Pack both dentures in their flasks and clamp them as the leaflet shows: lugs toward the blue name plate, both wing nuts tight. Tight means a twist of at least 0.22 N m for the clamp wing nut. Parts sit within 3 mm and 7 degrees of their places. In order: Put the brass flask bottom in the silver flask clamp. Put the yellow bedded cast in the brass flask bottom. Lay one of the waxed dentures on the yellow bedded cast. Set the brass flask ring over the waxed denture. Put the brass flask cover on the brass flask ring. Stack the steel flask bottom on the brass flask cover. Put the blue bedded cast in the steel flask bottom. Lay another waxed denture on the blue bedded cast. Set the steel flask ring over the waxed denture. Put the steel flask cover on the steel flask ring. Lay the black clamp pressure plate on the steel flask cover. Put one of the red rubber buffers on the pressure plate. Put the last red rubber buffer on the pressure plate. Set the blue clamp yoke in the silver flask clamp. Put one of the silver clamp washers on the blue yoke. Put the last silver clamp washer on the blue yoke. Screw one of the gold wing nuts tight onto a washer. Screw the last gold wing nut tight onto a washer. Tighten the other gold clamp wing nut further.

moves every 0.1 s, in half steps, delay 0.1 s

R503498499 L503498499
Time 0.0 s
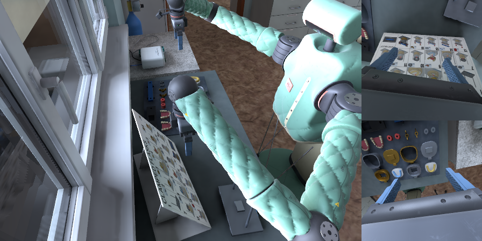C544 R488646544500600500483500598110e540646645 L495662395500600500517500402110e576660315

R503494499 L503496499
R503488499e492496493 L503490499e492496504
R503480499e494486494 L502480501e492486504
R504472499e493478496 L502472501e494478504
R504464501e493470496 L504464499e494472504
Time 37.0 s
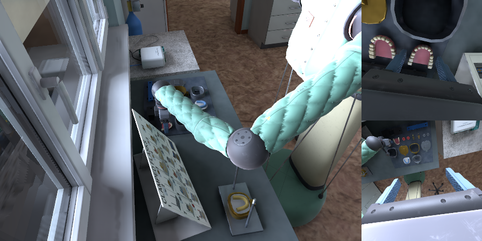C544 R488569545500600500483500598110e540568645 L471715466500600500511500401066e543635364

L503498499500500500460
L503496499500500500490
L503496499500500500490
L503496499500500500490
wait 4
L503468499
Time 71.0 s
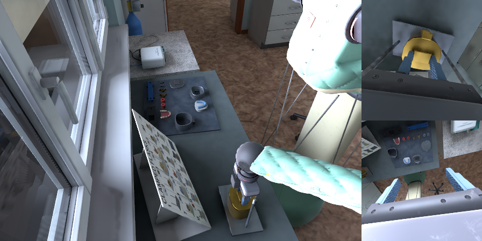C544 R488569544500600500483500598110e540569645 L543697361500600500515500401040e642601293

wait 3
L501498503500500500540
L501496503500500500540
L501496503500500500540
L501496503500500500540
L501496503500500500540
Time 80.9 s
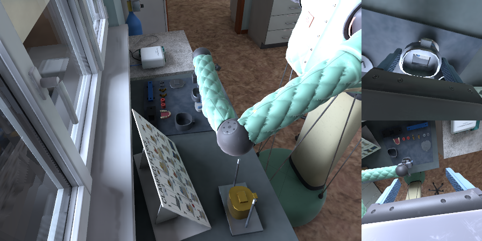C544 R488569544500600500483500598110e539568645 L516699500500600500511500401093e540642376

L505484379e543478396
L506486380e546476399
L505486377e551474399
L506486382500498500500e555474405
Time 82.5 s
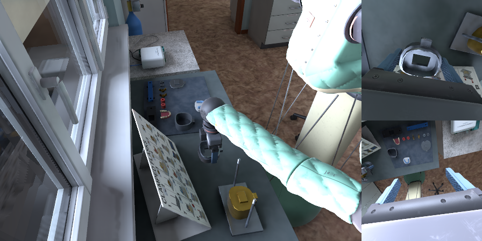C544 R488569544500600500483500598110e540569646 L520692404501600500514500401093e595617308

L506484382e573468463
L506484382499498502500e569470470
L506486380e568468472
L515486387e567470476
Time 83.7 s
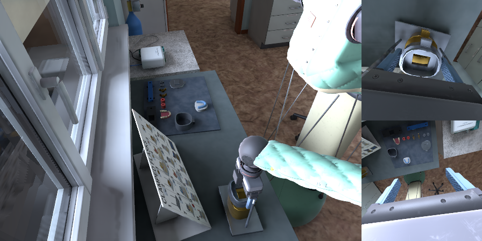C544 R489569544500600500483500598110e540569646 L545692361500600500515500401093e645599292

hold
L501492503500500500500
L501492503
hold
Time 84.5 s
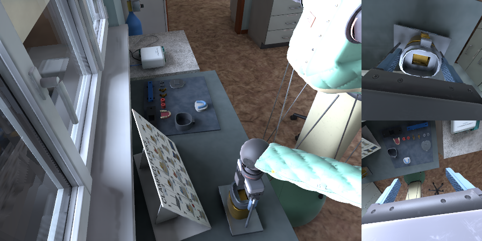C544 R488569544500600500483500598110e540569645 L546694361500600500515500401093e644600292

L502508501
L504504501
hold
hold
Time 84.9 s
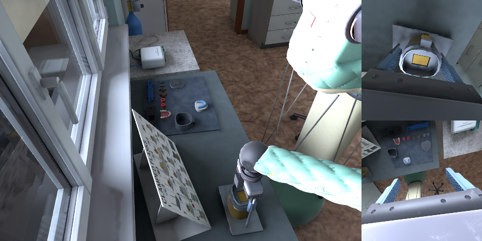C544 R488569544500600500483500598110e540569645 L546697361500600500515500401093e644601293

hold
L501498503500500500514
L501498503500500500505
hold
L502496501
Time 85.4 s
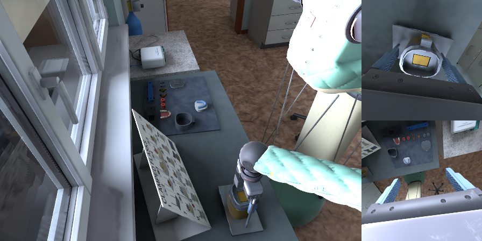C544 R488569544500600500483500598110e540569645 L546697361500600500515500401099e644601293

hold
hold
L502496501
L502488501
L501476503
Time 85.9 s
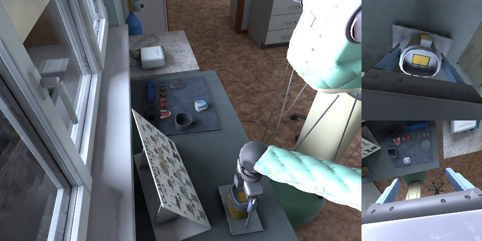C544 R488569544500600500483500598110e540569645 L546696361500600500515500401098e644601293

L501466503
L501462503
L501474503
hold
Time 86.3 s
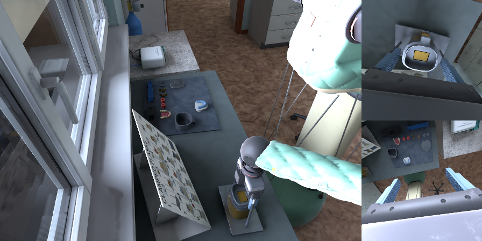C544 R488569544500600500483500598110e540569645 L545690361500600500515500401098e645599292

hold
hold
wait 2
L503496503
hold
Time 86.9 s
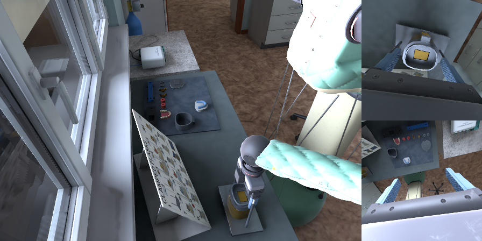C544 R488569544500600500483500598110e540569645 L545690361500600500515500401098e645599292

hold
hold
L502466501500500500474
L502432501
L501404503
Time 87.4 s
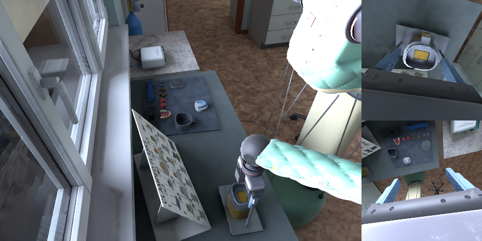C544 R488569544500600500483500598110e540569645 L545686361500600500515500401096e647597292

L503394505
L499400510500508500500e492480499
L497418520500518500500e478488501
L494446538500528500500e461500502
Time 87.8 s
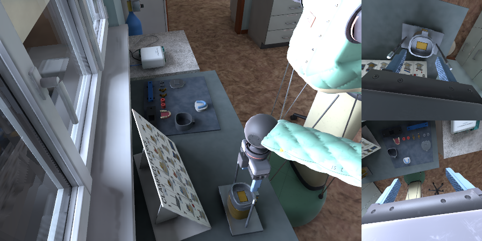C544 R488569544500600500483500598110e540569645 L545666363500600500511500401072e648593292

L490468554500536500500e444508504
L487484565500540500500e430514506
L488494568500538500500e425520511
L489498570500540500500
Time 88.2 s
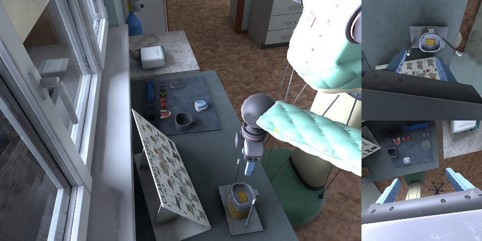C544 R488569544500600500483500598110e540569645 L543661372500600500490500401072e641593292

L490496568500540500500
L488496568500540500500
L488498568500540500500
L488500568500540500500
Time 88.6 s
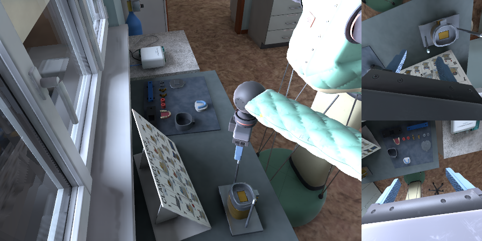C544 R488569544500600500483500598110e540569645 L540661387500600500458500409072e623599295

L489502566500538500500
L488506568500540500500
L488508568500540500500e418518530
L489510566500538500500e423516529
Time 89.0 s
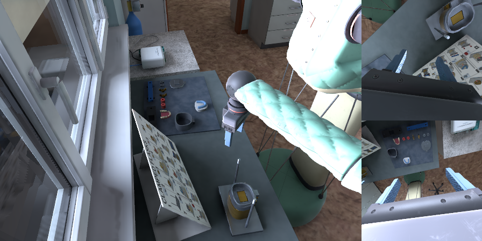C544 R488569544500600500483500598110e540569645 L537662401500600500435500424072e609603300

L489512566500540500500e424520532
L491514565500540500500e428522533
L490516562500538500500
L489518564502540501500
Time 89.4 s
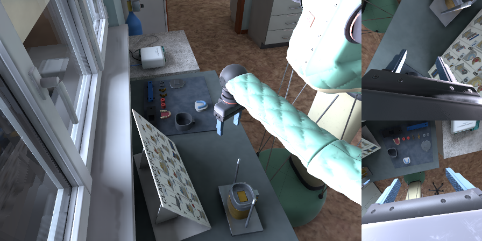C544 R488569544500600500483500598110e540569646 L534665414500600500416500446072e594606306

L489520564502540501500
L490520562499538502500
L490522562499540502500
L490522562500540500500
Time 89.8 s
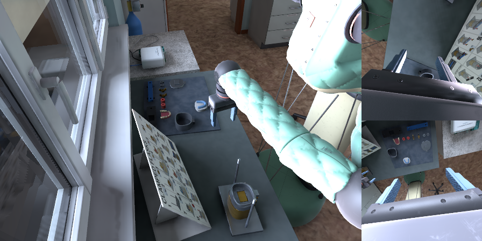C544 R488569545500600500483500598110e540569646 L531669426500600500405500468072e585610312

L490520560502538501500e441514544
L490518560502538501500
L490520560500540500500
L490522562500540500500
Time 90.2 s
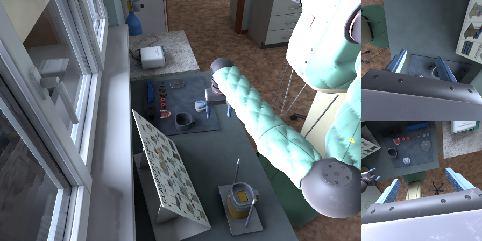C544 R488569545500600500483500598110e540569646 L528674440500600500400500499072e569614323

L490522560500538500500
L489520559502538501500
L489518559502540501500
L490520562502540501500
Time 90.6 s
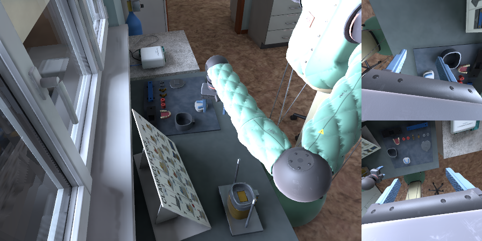C544 R488569545500600500483500598110e540569645 L526679453501600500404501527072e559617334

L490520562499540502500e449508559
L490520560499538502500e451504558
L488520561500538500500
L490522560500540500500
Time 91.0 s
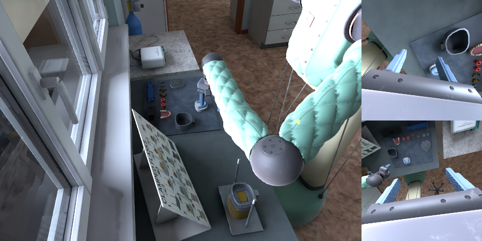C544 R488569545500600500483500598110e540569645 L523684466500600499415500553072e549618345

L490520560502540501500
L490520560502540501500
L490520560502538501500
L490520562499538502500
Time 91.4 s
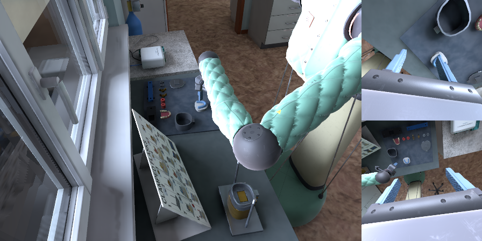C544 R488569545500600500483500598110e540569645 L520689479501600500434501575072e541620357

L490520562500540500500
L490520562500540500500
L489522558502538501500
L491526558502540501500
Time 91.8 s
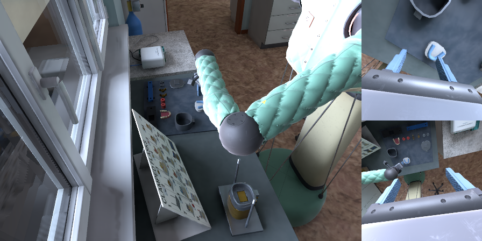C544 R488569545500600500483500598110e540569645 L518693490501600499454501589072e536621367

L492532550502538501500
L494538538501534503500
L497538522501530503500
L499522508500518500500
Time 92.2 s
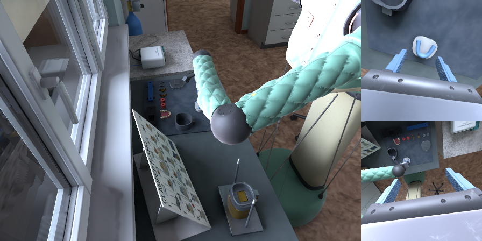C544 R488569545500600500483500598110e539568645 L515702502500600500482500598072e531624379

L502508501
hold
hold
hold
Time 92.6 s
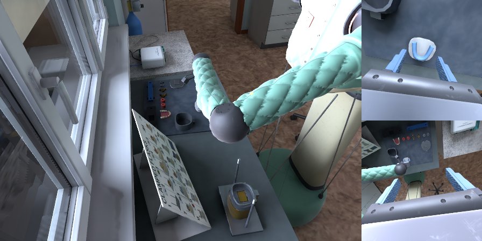C544 R488569545500600500483500598110e539568645 L515704502500600500488500599072e531624380

hold
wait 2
L503496497
hold
hold
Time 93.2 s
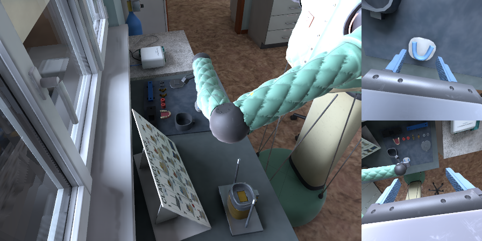C544 R488569545500600500483500598110e539568645 L515704502500600500488500599072e531624379

hold
L501516498e499506508
L501532498
L503538499
L504528499
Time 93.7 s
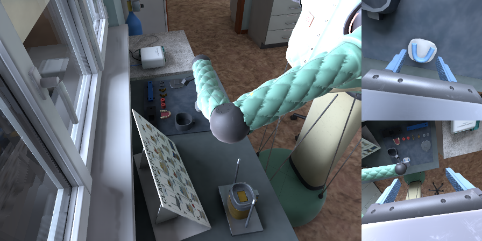C544 R488569545500600500483500598110e540568645 L515708502500600500487500599072e532626380

L503516499
hold
hold
hold
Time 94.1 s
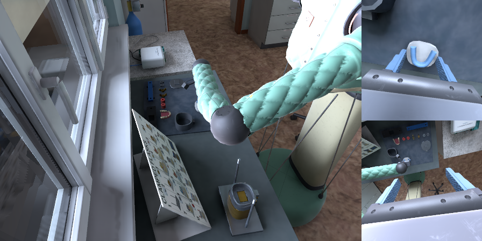C544 R488569545500600500483500598110e539568645 L515711502500600500487500599072e532628380

L503496499500500500460
L503498499500500500460
L503498499499500502460
L503498499499500502460
L503498499500500500490
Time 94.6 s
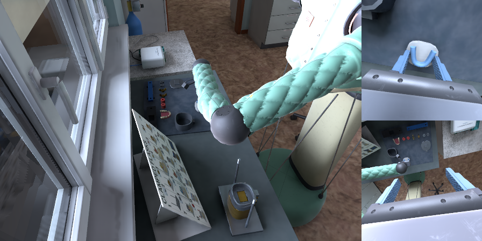C544 R488569545500600500483500598110e540568645 L515711502500600500487500599056e532627381

L503498499500500500490
L503498499500500500490
hold
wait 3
L502466494
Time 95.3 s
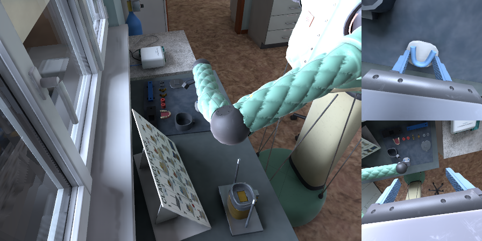C544 R488569545500600500483500598110e539568645 L515711502500600500487500599056e532627380

L503436486
L502424463
L505432434
L503452408
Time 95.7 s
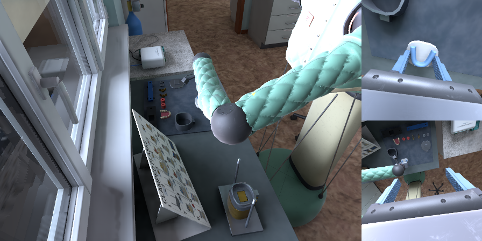C544 R488569545500600500483500598110e539568645 L515699495500600500487500599056e533620372

L505470392
L505482384e548474402
L504482381e554474402
L505484386500498500500e556474407
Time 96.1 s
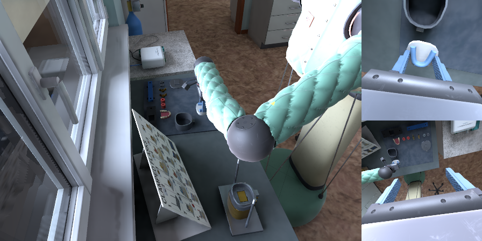C544 R488569544500600500483500598110e540568645 L516694472500600500487500599056e543614351

L505482384e562474409
L505482384e568474411
L504482381e573474413
L505484384e572474423
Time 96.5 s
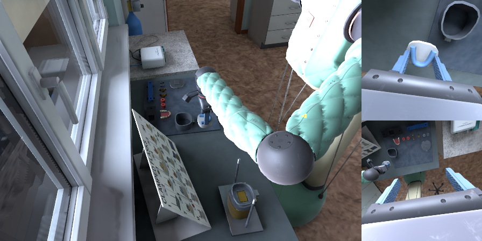C544 R488569545500600500483500598110e540568646 L517691448500600500487500599056e558608332

L503484383
L504482381
L505482384500498500500
L505482386
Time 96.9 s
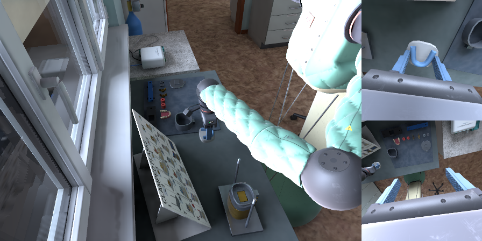C544 R488569545500600500483500598110e540569646 L517689427500600500487500599056e572604319

L503482383e582476445
L504484381e579476453
L505484384e577478458
L505482384e578478461
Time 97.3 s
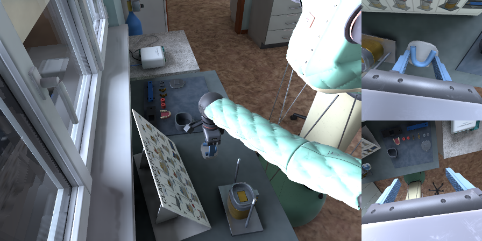C544 R488569544500600500483500598110e540569646 L518685400500600500486500599056e595598304

L505482386
L503482385500498500500
L505484384
L513484392
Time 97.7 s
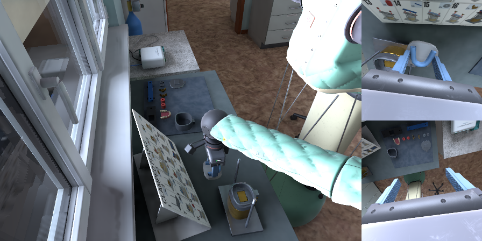C544 R488569544500600500483500598110e540569646 L519682376500600501485499599056e613594297

L525484399
L554486427e573488482
L580490455e579488484
L593494487e571490488
